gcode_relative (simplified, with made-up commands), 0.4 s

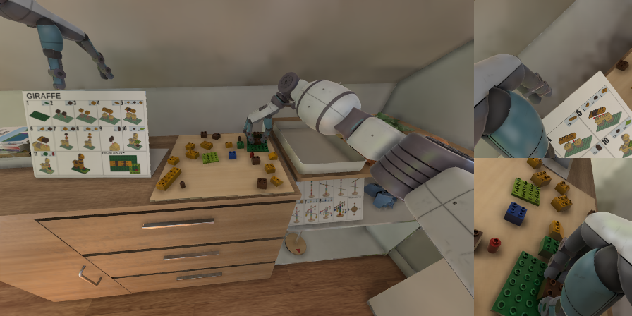R 903 55 889, -1 1 -100, -13 99 1, 26, tips 21 34 153, 30 79 154, 6 81 154. L 666 547 1168, 0 0 -100, -100 0 0, 119, tips 21 14 152, 30 -130 154, 6 -130 154. Base. Camera 260 17 1250, 79 16 -59, 20 -98 0

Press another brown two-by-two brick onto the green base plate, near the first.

T1 G91 G1 X0.0 Y0.0 Z0.0 A0.0 B0.0 C0.0 S10.6
